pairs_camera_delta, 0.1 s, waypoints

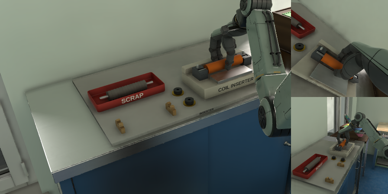R 267 -120 1218, 9 84 53, -41 -45 79, 30, tips 19 30 149, 31 79 150, 8 79 150, -13 51 68. Camera 644, -9 -85 -52

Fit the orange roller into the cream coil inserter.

position x=+0 y=+0 z=+0 rotation rx=-0.3 ry=-0.7 rz=-0.4 grip=+1 thumb thumb_x=+0 thumb_y=+0 thumb_z=+0 index index_x=+0 index_y=+0 index_z=+0 middle middle_x=+0 middle_y=+0 middle_z=+0 ring ring_x=+0 ring_y=+0 ring_z=+0
